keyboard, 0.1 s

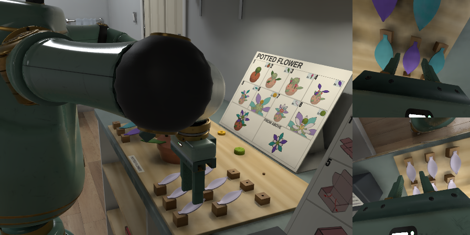R 30 356 585, 1 100 0, -38 0 93, 42. L -50 389 1122, 1 100 1, -37 -1 93, 57. Base. Camera 434, 0 32 95, 100 1 0

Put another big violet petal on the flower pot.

-
